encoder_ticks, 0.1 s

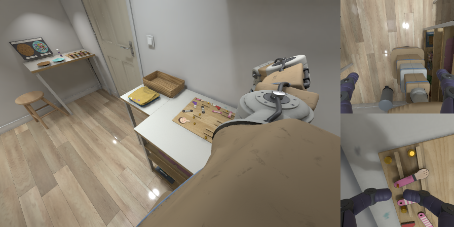R joints 81 98 -121 42 -57 32 -34, 57 -785 48, 7 -2 -100, 23 97 0, 16, tips 0 -16 130, 0 16 131. L joints 156 0 -137 82 -57 70 -105, 384 142 409, 0 0 -100, 0 -100 0, 126, tips 0 75 146, 0 -74 147. Torso joints 513. Base. Head -50 45. Camera 71 -66 585, 45 -54 -71, -77 -64 0
2974,3167,667,2524,1400,2416,1667,16,0,-16,130,0,16,131,3818,2047,492,2983,1397,2840,851,126,0,75,146,0,-74,147,513,0,0,2048,1478,2560

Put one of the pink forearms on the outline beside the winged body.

2978,3157,627,2526,1438,2435,1697,16,0,-16,130,0,16,131,3818,2047,492,2982,1397,2840,851,126,0,75,146,0,-74,147,513,0,0,2048,1480,2560
